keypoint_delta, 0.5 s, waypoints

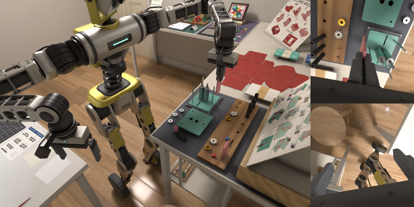R -284 519 371, 0 100 0, -99 0 12, 110. L 246 500 734, 1 100 -1, -79 1 62, 3. Base. Camera 715, -5 65 76, 100 8 0

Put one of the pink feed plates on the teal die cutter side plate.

R500500500500500500500500500 L488489616502500498495500504 B500500500
